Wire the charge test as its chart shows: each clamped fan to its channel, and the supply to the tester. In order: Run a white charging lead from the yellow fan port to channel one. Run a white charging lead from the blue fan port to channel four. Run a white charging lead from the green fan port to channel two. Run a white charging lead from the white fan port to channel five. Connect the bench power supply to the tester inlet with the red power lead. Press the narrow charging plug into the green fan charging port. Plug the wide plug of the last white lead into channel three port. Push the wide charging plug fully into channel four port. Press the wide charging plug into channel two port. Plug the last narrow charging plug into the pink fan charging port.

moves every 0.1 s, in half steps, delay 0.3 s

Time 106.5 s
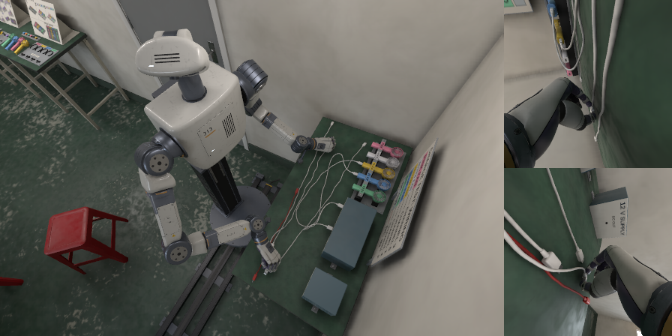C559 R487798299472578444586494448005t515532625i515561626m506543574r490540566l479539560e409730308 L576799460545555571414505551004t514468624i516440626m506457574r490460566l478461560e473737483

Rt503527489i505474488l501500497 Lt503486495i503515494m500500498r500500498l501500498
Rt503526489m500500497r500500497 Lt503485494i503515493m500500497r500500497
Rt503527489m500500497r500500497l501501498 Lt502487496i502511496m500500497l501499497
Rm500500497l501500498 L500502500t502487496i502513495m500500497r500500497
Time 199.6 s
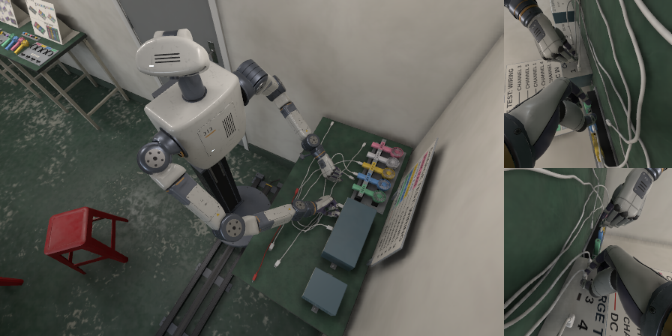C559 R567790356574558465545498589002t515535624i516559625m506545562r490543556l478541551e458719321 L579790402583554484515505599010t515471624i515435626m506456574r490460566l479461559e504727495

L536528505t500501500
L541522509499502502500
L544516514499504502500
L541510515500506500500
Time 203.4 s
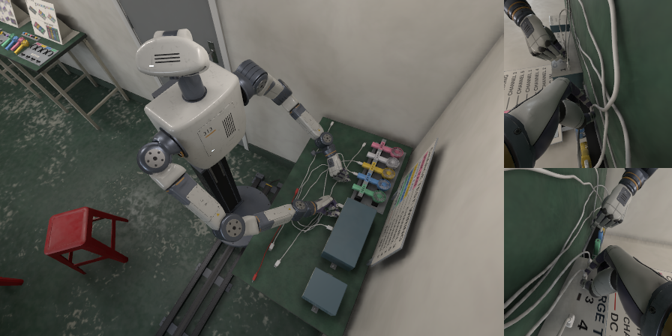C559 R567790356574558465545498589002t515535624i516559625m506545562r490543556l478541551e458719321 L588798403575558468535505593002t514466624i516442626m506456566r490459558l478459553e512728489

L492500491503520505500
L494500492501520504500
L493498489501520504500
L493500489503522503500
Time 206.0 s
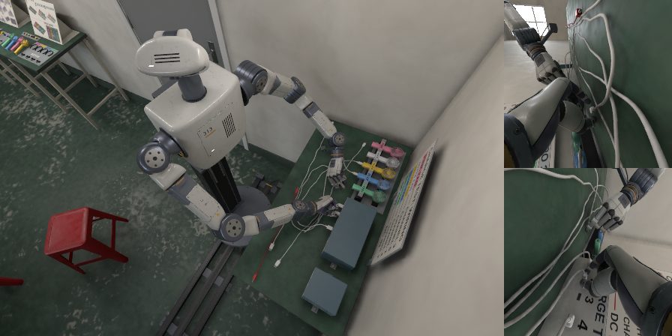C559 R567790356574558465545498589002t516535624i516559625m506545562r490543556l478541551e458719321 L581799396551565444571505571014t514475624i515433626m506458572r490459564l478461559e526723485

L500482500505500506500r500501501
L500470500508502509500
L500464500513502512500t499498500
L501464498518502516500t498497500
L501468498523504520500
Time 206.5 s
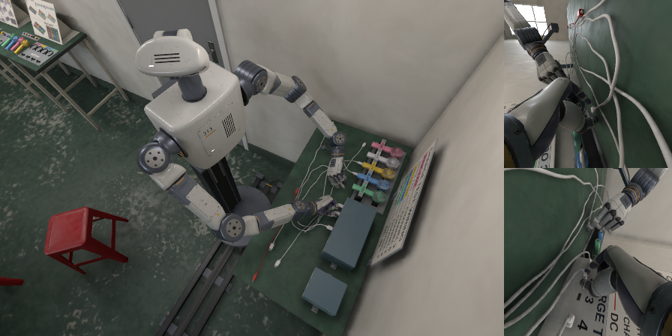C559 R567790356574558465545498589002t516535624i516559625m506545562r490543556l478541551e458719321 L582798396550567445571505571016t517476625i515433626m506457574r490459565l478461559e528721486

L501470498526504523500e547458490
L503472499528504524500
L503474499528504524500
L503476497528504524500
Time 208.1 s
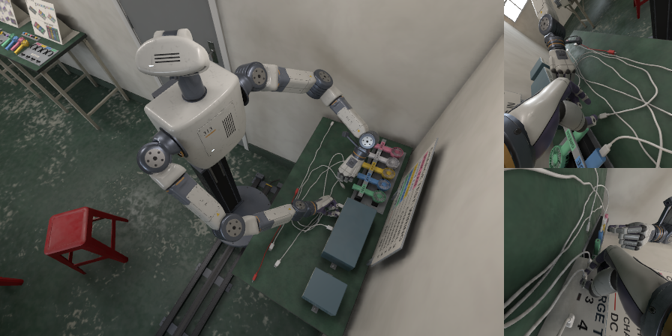C559 R567790356574558465545498589002t516535624i516559625m506545562r490543556l478541551e458719321 L581781397504600495575500566013t515473625i515433626m506457574r490460566l478461559e553704471

Lt500501500i500498500m500500501
Lt499509502i500489502m499499512
Lt499523502i501476502m498488533
Lt500532499i504469499m498459546
Lt501529497i508474497m500446538
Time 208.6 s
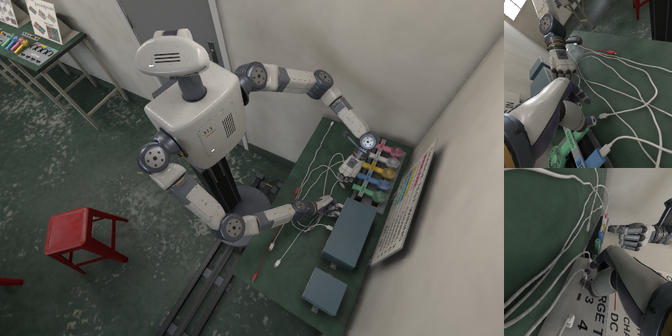C559 R567790356574558465545498589002t516535624i516559625m506545562r490543556l478541551e458719321 L581781397504600496575500566014t515474625i515432626m506457575r490460566l478461559e553704471

Lm502452517
Lt500508498m502473502
Lm501488498
Lm500495500
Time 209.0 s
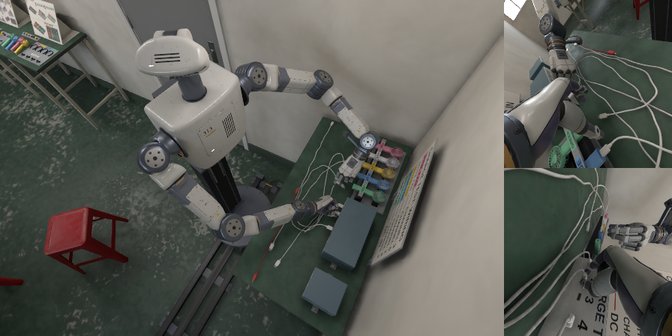C559 R567790356574558465545498589002t516535624i516559625m506545562r490543556l478541551e458719321 L581781397504600496575500566088t515508624i521398625m505412626r490460566l478461559e553704471

Lt500488501i500514501m500512500
L500500500502502501500t500489501m500513500
Lt500486501i500512500m500511500
L501500498499504502500t500488500i501510500m500512500
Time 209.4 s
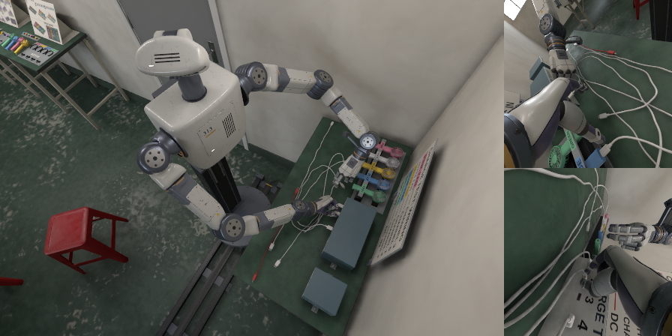C559 R567790356574558465545498589002t516535624i516559625m506545562r490543556l478541551e458719321 L581781397504600496575500566096t515512623i523395625m506394625r490460566l478461559e553704471

L503500499499506502500t500487500i501511500m500512500
L503500499500508500500t500488500i500511500m500512500
L502502501500510500500t500489500i500511500m500512500
L502504501500510500500t500490500i500512500m500512500
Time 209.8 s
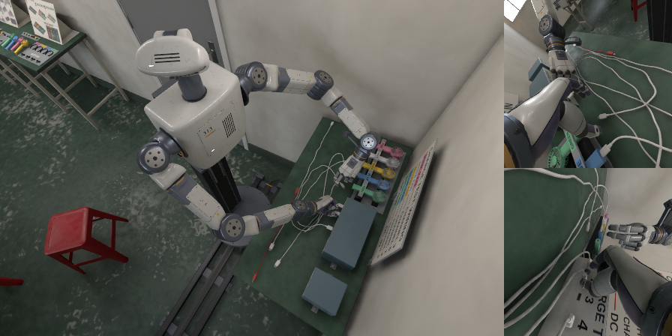C559 R567790356574558465545498589002t516535624i516559625m506545562r490543556l478541551e458719321 L581781397503600496577500564066t515494625i524414626m506412625r490460566l478461559e553704470

L503504499502510501500t500491500i500512500m500512500
L503504499502512501500t500490500i500506500m500505500
L503506499502512501500t500497500i500504500m500505500
L502508501500512500500t500496500
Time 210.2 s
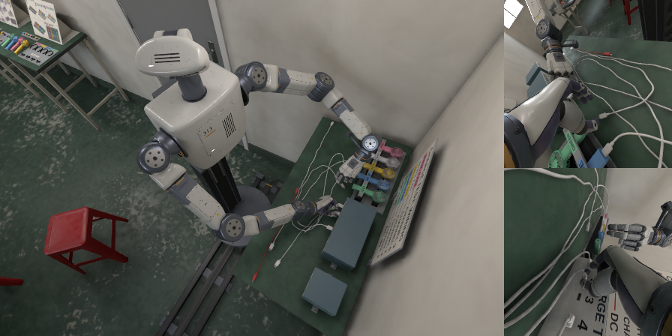C559 R567790356574558465545498589002t516535624i516559625m506545562r490543556l478541551e458719321 L581781397502600496581500558034t515479625i524431626m506429625r490460566l478461559e554705467

L502508501500512500500t500498499i500503499m500502499
L503510499500510500500t500492498i499504499m500503499r500500499l501500499
L501512498502510501500t500498500i500501500m500501500r501500500l501500500
L500512500502510501500t500494499i500503499m500503499r500500499l500500499
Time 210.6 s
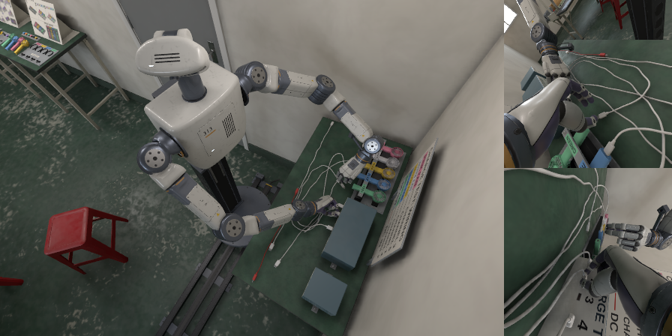C559 R567790356574558465545498589002t516535624i516559625m506545562r490543556l478541551e458719321 L582782397502600497586500551024t515474624i524435625m506434625r490460566l478461559e554706464

L502514501502508501500t501491498i499504499m500505499r500500497l500500498
L503516499500506500500t500502501i500498501m500499501r500500501l500500501
L501516498500506500500i500496501
L500516500r500500502
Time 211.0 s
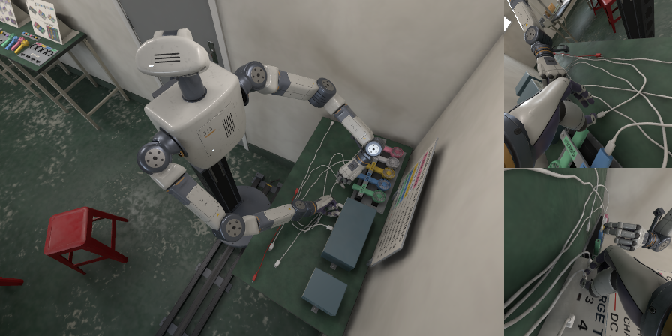C559 R567790356574558465545498589002t516535624i516559625m506545562r490543556l478541551e458719321 L582785396501600497589500546013t515466623i523439624m506437624r490460564l479461558e554707460

L500516500500502500500
L500518500t500501500
L500518500
L500518500
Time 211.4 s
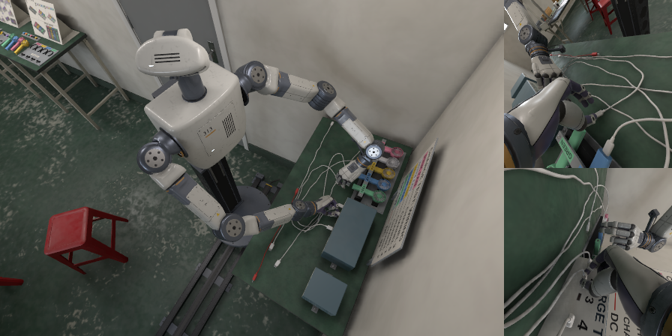C559 R567790356574558465545498589002t516535624i516559625m506545562r490543556l478541551e458719321 L582788396501600497590500543021t515471625i523435625m506435626r490460566l479461560e554708458

L500518500
L500518500
L500514500
L502512501
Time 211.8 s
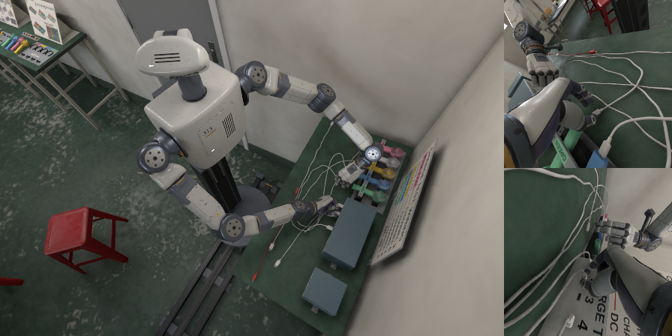C559 R567790356574558465545498589002t516535624i516559625m506545562r490543556l478541551e458719321 L582791396501600497590500543021t515472625i523435625m506435626r490460566l479461560e554709456

L500510500
L500508500
hold
hold
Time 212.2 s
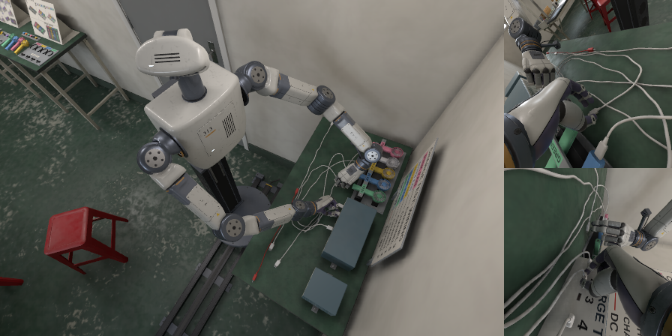C559 R567790356574558465545498589002t516535624i516559625m506545562r490543556l478541551e458719321 L582794396501600497590500543021t515472625i523435625m506435626r490460566l479461560e553710454

hold
L500508500
L502514501
L502516501502498501500
L502514501
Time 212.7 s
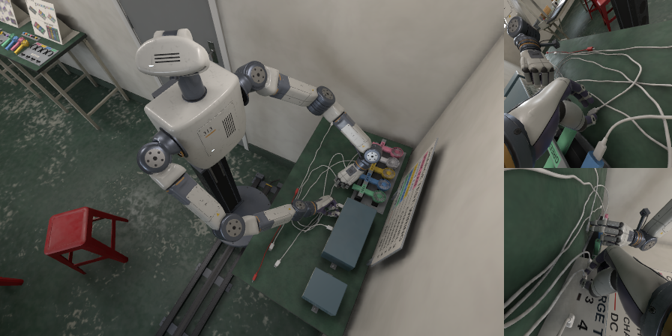C559 R567790356574558465545498589002t516535624i516559625m506545562r490543556l478541551e458719321 L582795396501600497590500543021t515472625i523435625m506435626r490460566l479461560e553711453

L501510498
L501506498
L500504500
hold
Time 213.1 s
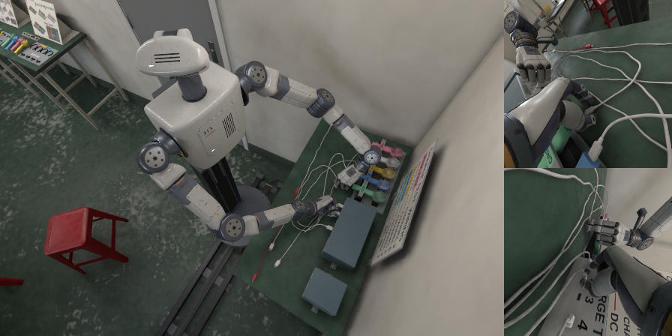C559 R567790356574558465545498589002t516535624i516559625m506545562r490543556l478541551e458719321 L582798397501600498590500544021t515472625i523435625m506435626r490460566l479461560e553712451

hold
L501504503500500508500t499495500i500505500m500506500
L503506503498498514500
L501506503498498514500t500495500i500505500m500506499
Lt500494500i500505500m500506500
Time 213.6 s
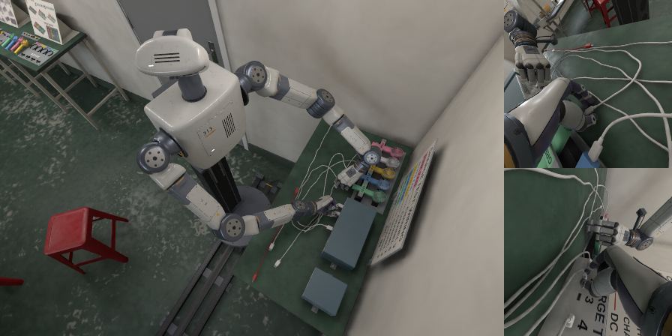C559 R567790356574558465545498589002t516535624i516559625m506545562r490543556l478541551e458719321 L582798396501600498590500544021t516471624i523435625m506435626r490460566l479461560e553712451

Li500505500m500506500
Lt500493499i500505500m500501500
Lt500497499i500505500m500499499
Li500505500
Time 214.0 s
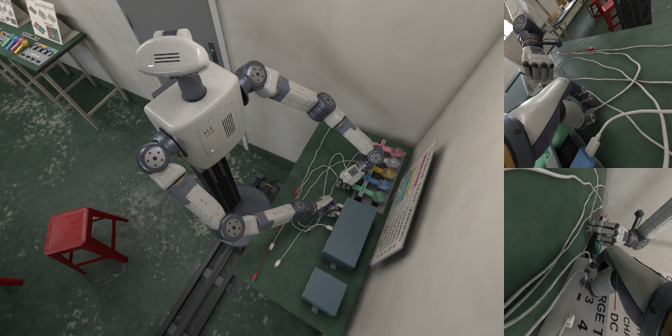C559 R567790356574558465545498589002t516535624i516559625m506545562r490543556l478541551e458719321 L583798397494600497589506545010t515468625i524443626m506443626r490460566l479461560e553712446

Lt501491498i500502499m500505499
Lt501483495i499505497m500508497r500500498l500499498
Lt502476492i498507496m500511496r500500497l501500497
Lt503475491m499510495l501500497
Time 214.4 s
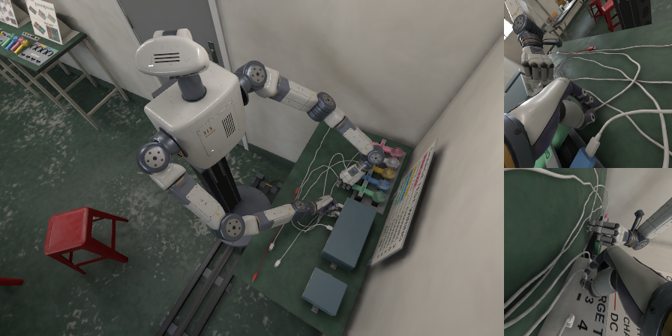C559 R567790356574558465545498589002t516535624i516559625m506545562r490543556l478541551e458719321 L583798397494600497589506545009t515468625i524446626m506442625r490460566l479461560e553712446

Lt502477492r500500497l501499497
Lt501484495i499500500m499508496r500500497l500500498
Lt501490497i500499500m500505498r500500497l500500498
Li500498501m500504499r500499498l500499499
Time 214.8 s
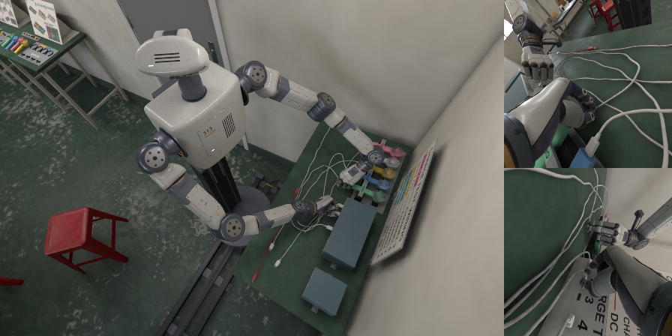C559 R567790356574558465545498589002t516535624i516559625m506545562r490543556l478541551e458719321 L583798397494600497589506545003t515465625i523450623m506444625r490460563l479461556e553712446

L494508498
Lm500505498r499499500l500500501
L494506498t501493498i501496501m500502499r499500502
L494504498t500500499i501491501m500496499r500501503l500500502
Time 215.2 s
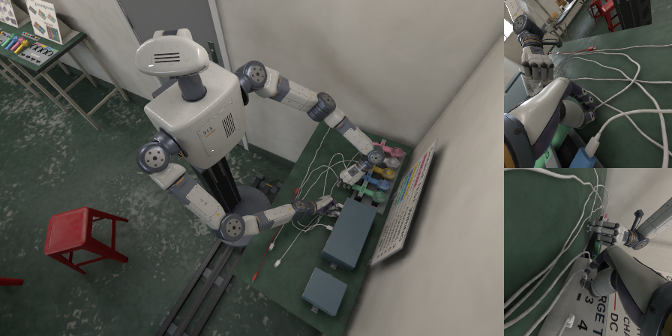C559 R567790356574558465545498589002t516535624i516559625m506545562r490543556l478541551e458719321 L583798397494600497589507545004t515466625i523449624m506444626r491460560l479460554e553712446

L494502498t500504499i501487501m500492499r500502503l500500503
L496500499t500505500i501489501m500492500r500501503
Lt500505500
Lt500504500i500498500l500500501
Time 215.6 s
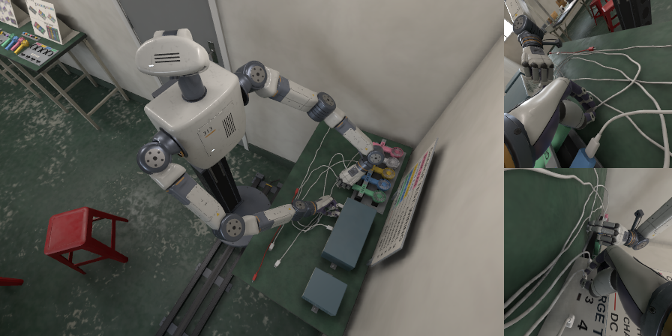C559 R567790356574558465545498589002t516535624i516559625m506545562r490543556l478541551e458719321 L583798397494600497589507545009t515467624i523443625m506442625r490460562l478460556e553712446

Lt500503500r500499501
Lt500501500r500499501
Lt500499500r500499501l501501501
hold
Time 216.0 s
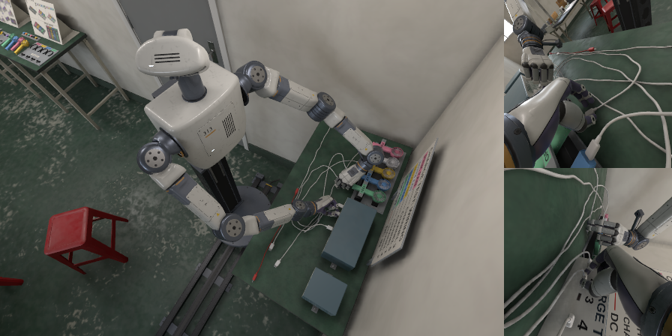C559 R567790356574558465545498589002t516535624i516559625m506545562r490543556l478541551e458719321 L582798397494600497589507545021t515472624i524435625m506435625r490461565l478460558e553712446

hold
L501500498502502492500
L501500496506502487500
L503502497507500485500
L503504497506500487500
L501504498505500491500
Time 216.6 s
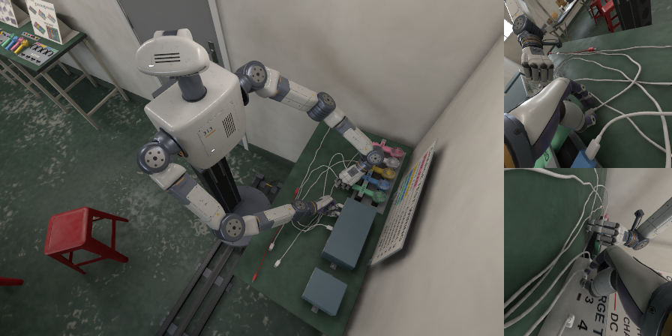C559 R567790356574558465545498589002t516535624i516559625m506545562r490543556l478541551e458719321 L583798396497600498590504544021t515471624i524435625m506435625r490460566l479461559e553712448

hold
L500502500
hold
hold
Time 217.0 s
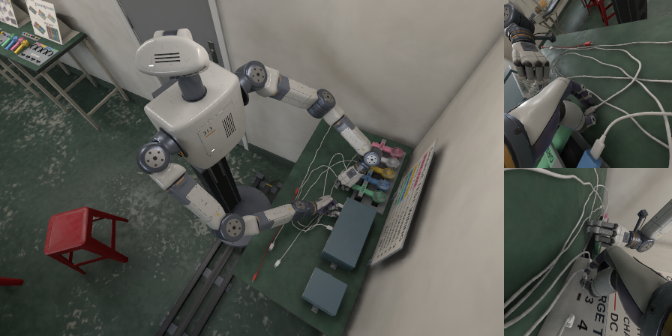C559 R567790356574558465545498589002t516535624i516559625m506545562r490543556l478541551e458719321 L583798396504600502590496544021t515471624i524435625m506435625r490460566l479461559e553712450

L502502501497500501500t500496500i500504500m500505500
L502502501497500503500
L502502501499500504500i500504500m500505500
Lt500497500i500505500m500505500
Lt500497500i500505500m500505500
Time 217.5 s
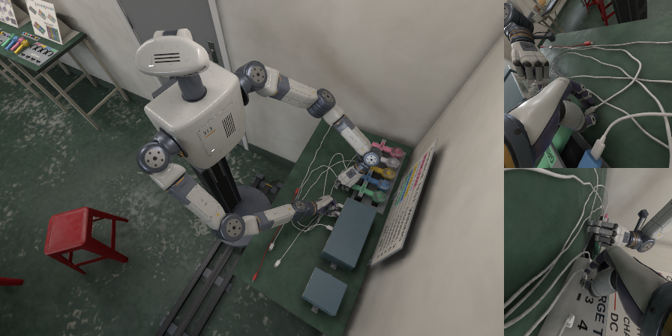C559 R567790356574558465545498589002t516535624i516559625m506545562r490543556l478541551e458719321 L583798396503600501590496544017t515469624i524436625m506437625r490460566l479461559e553712450

Lt500497500i499506500m500503500
Lt500501500i499507499m500500499
Li499507499m500499499
Lt500499499i500504499m500501499
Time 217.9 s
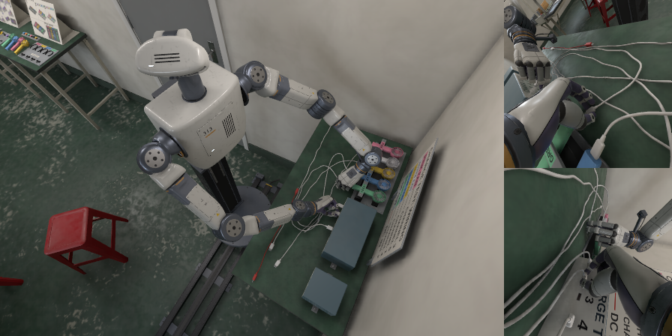C559 R567790356574558465545498589002t516535624i516559625m506545562r490543556l478541551e458719321 L583798396502600501590498544011t515467624i524440626m506442626r490460566l479461559e553712449

Lt501489497i499504498m500505498r500500499l500500499
Lt502482495i498507497m500508497r500500497l500500497
Lt502478493i498510496m499510496
Lt502480493r500500497l501500497
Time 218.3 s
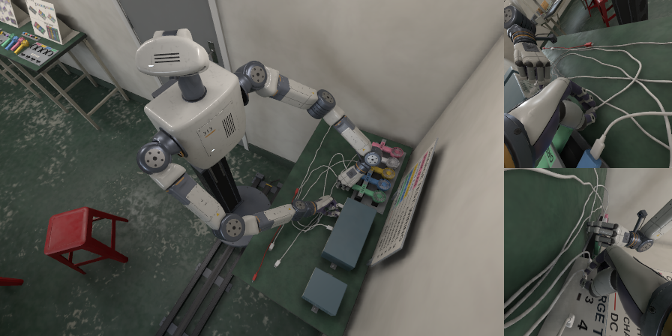C559 R567790356574558465545498589002t516535624i516559625m506545562r490543556l478541551e458719321 L583798396502600501590498544010t515468624i524443626m506442625r490460566l479461559e553712449

Lr500500497l501499498
Ll501499498
Lt501488496i498506498m500507497r500500497l500500498
Lt501493498i499503499m500505498r500499498l500500498
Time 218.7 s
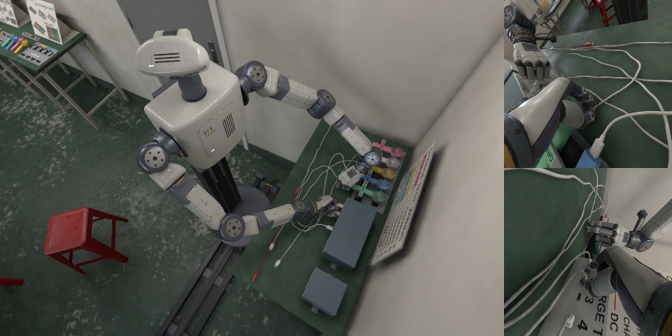C559 R567790356574558465545498589002t516535624i516559625m506545562r490543556l478541551e458719321 L583798396502600501590498544005t515464624i524445625m506443625r490460563l479461556e553712449

Lt501494498l500499499
Lr500499501l500500501
Lt501492498
Lt501491498i498504499r500499500l500500501
Lt501490497i498505498m500506498r499499498l500499499
L500502500497500503500t501492497i499504498m500505498l500499498
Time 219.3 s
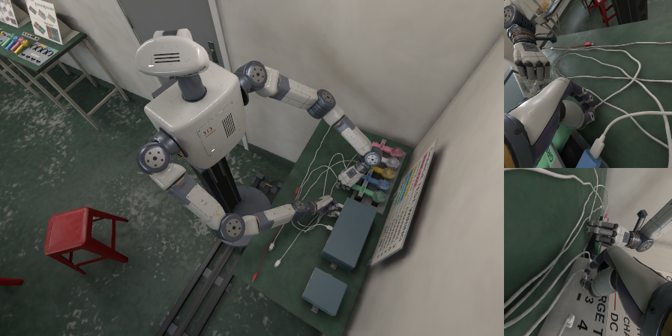C559 R567790356574558465545498589002t516535624i516559625m506545562r490543556l478541551e458719321 L583798396502600501590498544006t515465624i524445625m506443625r490459560l479460554e553712449

L501502498496500505500t501493498i499504499r500499498
L503504499496500507500t501494498i499503499m500504498
L503504499498500508500t501495499i499502500m500504499
L501504498498500506500m500503499r500501501l501500501
Lt501496499
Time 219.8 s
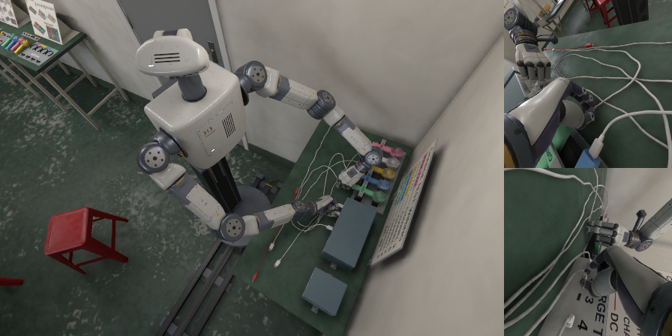C559 R567790356574558465545498589002t516535624i516559625m506545562r490543556l478541551e458719321 L583798396500600500590500544006t515465624i524445625m506443625r490458558l478459553e553712449

Lr500501502
Ll500501501
Li500502499l500501501
Lr500500501
Lt500496499l500500501
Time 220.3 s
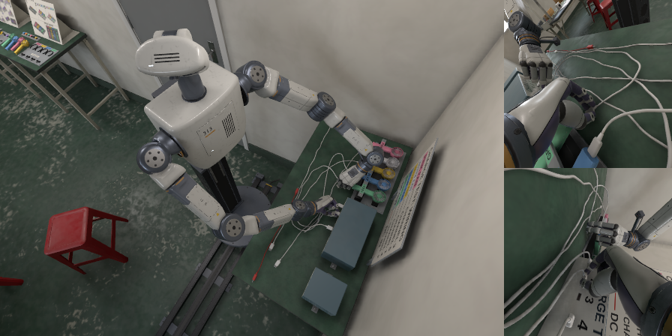C559 R567790356574558465545498589002t516535624i516559625m506545562r490543556l478541551e458719321 L583798396497600499590503544007t515466624i524444626m506443626r490459559l479459554e553712446

hold
hold
L498504499502500494500r500500501
L499504497505500491500
L498502499505500491500
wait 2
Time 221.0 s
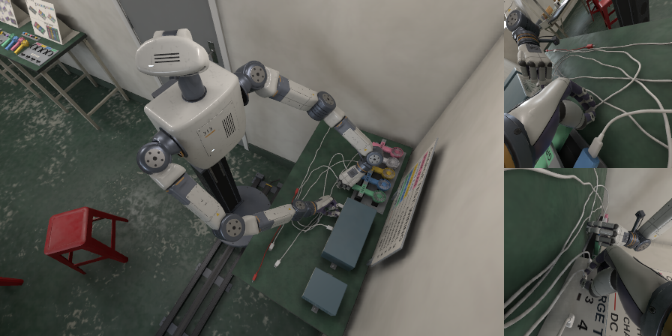C559 R567790356574558465545498589002t516535624i516559625m506545562r490543556l478541551e458719321 L583798396499600499590501544007t515466624i524445625m506443625r490459561l478460555e553712447

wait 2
Lt501492498i499504499m500505498
Lt502486496i498506498m500507497r500500499l501500499
Lt502483494i498508497m500509496r500500497l500499498
L501500498t502483494
L501498498i498508497r499499497l500499498
L500496500t501488496i498506498m500507497
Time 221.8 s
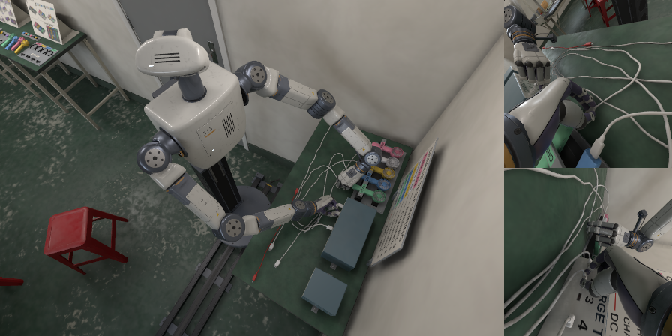C559 R567790356574558465545498589002t516535624i516559625m506545562r490543556l478541551e458719321 L583798396502600501590498544005t515465624i524445625m506443625r490459561l479460555e553712449

L497490501t500495498i499502499m500504498
L495488503t500498500r500500501l501501501
L496488501t501496499i500501500m499504499
Lt501495499m499504499
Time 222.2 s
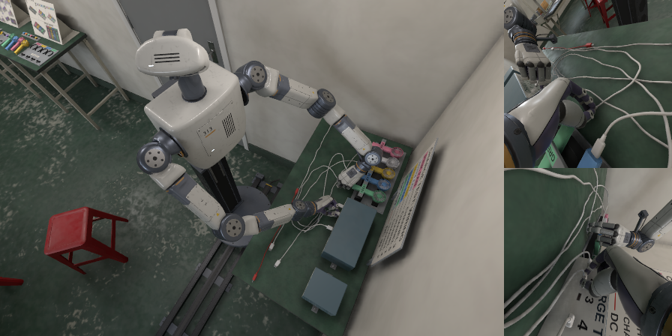C559 R567790356574558465545498589002t516535624i516559625m506545562r490543556l478541551e458719321 L583797396502600501590498544000t515460623i523449624m507445625r490458557l478459552e553711451

Lt501494498i500502499m500504498
Lt501493498i500502499m500505498
Lt501492497m500505497
Lt501491497i499503499m499506497r500500499l500499499
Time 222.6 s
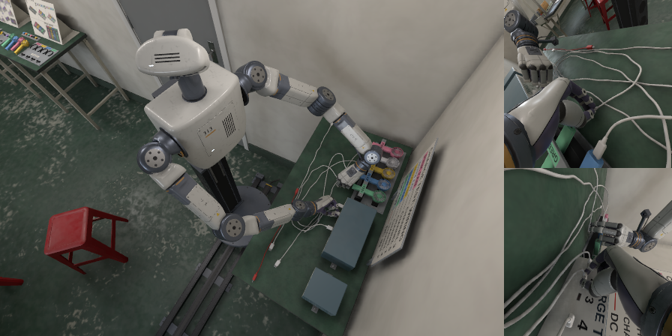C559 R567790356574558465545498589002t516535624i516559625m506545562r490543556l478541551e458719321 L582796396502600501590498544000t515460623i523449624m506445625r490458559l479460553e553711452

Lt501490496
L500502500t502489495i499504498m499507496r500499498
L502506501l500500499
L502508501m500508496
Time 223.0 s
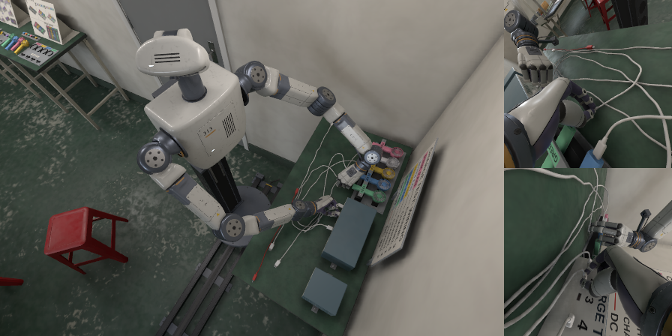C559 R567790356574558465545498589002t516535624i516559625m506545562r490543556l478541551e458719321 L582796396502600501590498544000t515459623i523450624m506445625r490458558l478459553e553711452

L500506500t502490496
Li499503499r500500499l500499499
hold
L500502500
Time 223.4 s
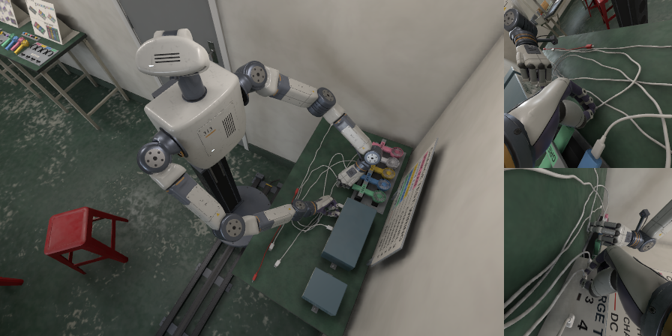C559 R567790356574558465545498589002t516535624i516559625m506545562r490543556l478541551e458719321 L583797397502600501590498544000t515459622i523450623m506444625r490457557l478459552e553711452

hold
hold
hold
Lt501496498i500497500m500503497r500501502l500501501
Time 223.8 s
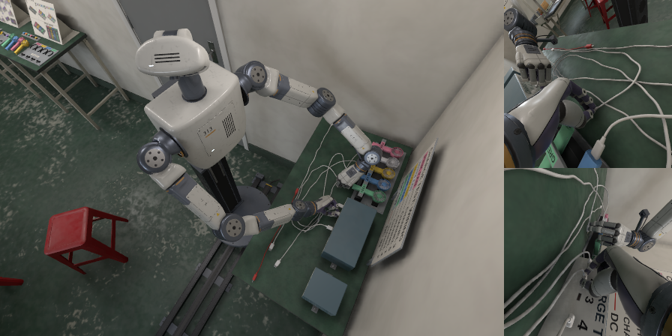C559 R567790356574558465545498589002t516535624i516559625m506545562r490543556l478541551e458719321 L583797396502600501590498544000t515459622i523450624m506444625r490457556l478458551e553711451

Lt501508501i501488501m500493499r500501503l501502505
Lt500516502i501485501m500487500r500502508l501502505
Lt500517502i501484501m500486501r500501505
Li500490501
Li500495501r500500502l500500502
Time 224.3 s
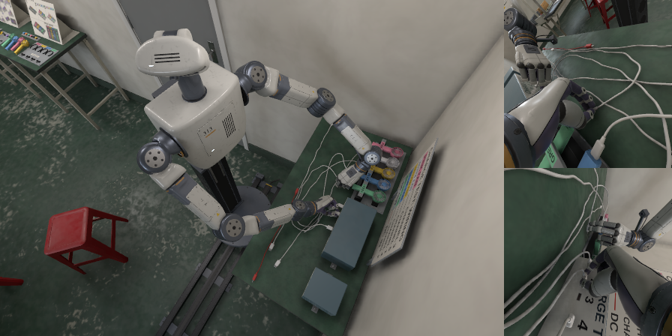C559 R567790356574558465545498589002t516535624i516559625m506545562r490543556l478541551e458719321 L583797396502600501590498544004t515462622i523443624m506441624r490458559l478460554e553711451

hold
Lr500500502
Lr500500502l500500502
L500496500
L500486500
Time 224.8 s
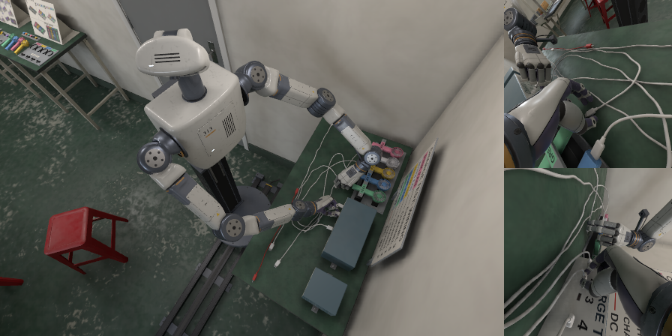C559 R567790356574558465545498589002t516535624i516559625m506545562r490543556l478541551e458719321 L583797396502600501590498544031t515477624i524430625m506430625r490460564l478460558e553711451

L500474500498500499500l501501501
L499462502490500497500
Rt504536482i507464479 L497456503483500495500
L496458507478498491500
L496464507472498489500
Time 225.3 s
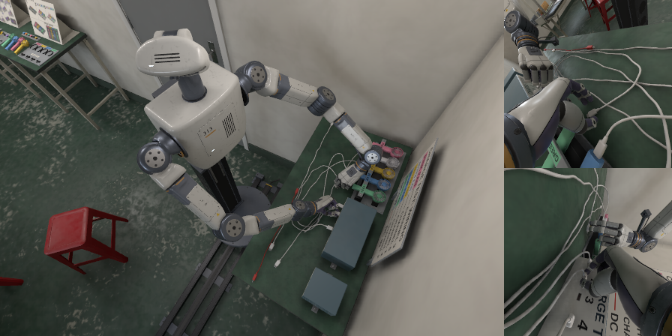C559 R567790356574558465545498589002t516535624i516559625m506545562r490543556l478541551e458719321 L583794396502600501590498544031t515477624i524430625m506430625r490460566l478460559e554710453

L495472509471498487500
L494476506472500489500
L494482505478500491500
L497488503482500492500
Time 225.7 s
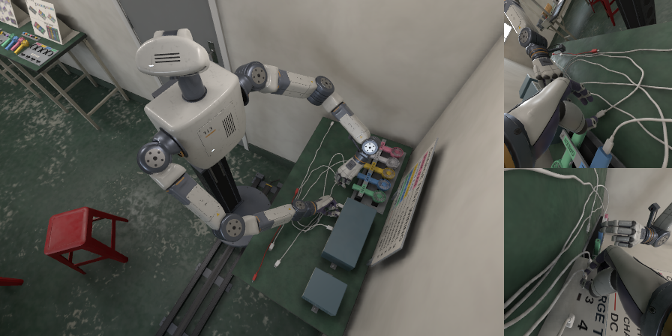C559 R567790356574558465545498589002t516535624i516559625m506545562r490543556l478541551e458719321 L582786397508599486589499545031t515477624i524430625m506430625r490460566l479461560e553707466

L497492501487498494500
L499494502490498497500
hold
L500498500
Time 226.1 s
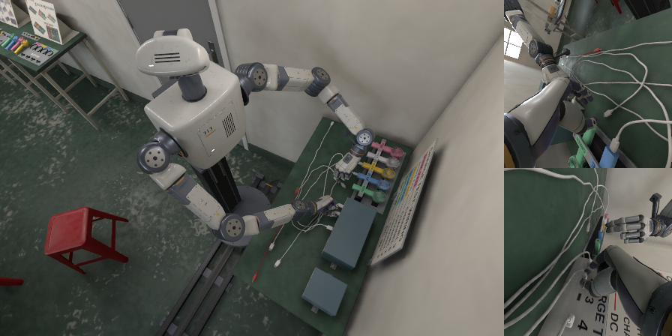C559 R567790356574558465545498589002t516535624i516559625m506545562r490543556l478541551e458719321 L581782397516594469589500546031t515477624i524430625m506430625r490460566l479461560e550704477

hold
hold
hold
Lt500501501i500498501m500501500
Lt500508502i499489502m499508496
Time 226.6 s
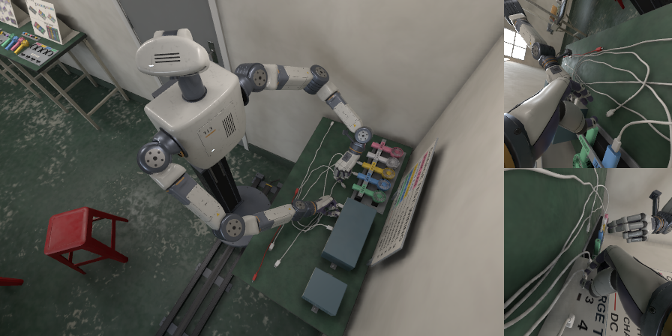C559 R567790356574558465545498589002t516535624i516559625m506545562r490543556l478541551e458719321 L581781397517593467589500546031t515477624i524430625m506430625r490460566l479461560e549704478

Lt500521502i496477501m499524477
Lt500529499i494471498m499524462
Lt500527497i494476496m502514461
Li495487497m501502476
Lm500502490
Lm500501494
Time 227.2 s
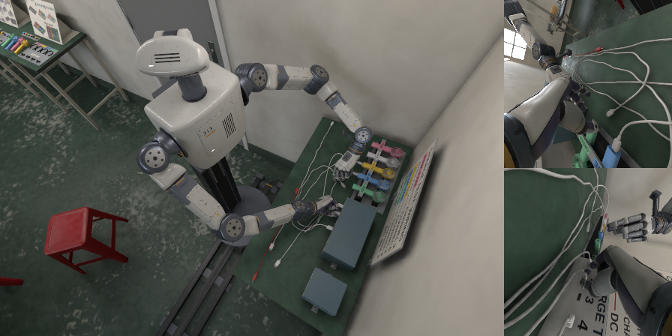C559 R567790356574558465545498589002t516535624i516559625m506545562r490543556l478541551e458719321 L581781397517593467589500546056t515501625i519403626m506455594r490460566l479461560e549704478

Lm500501496
L500500500498500499500t500489502i500511502
L500500500496502499500
L499502502495502496500t500486501i500514501
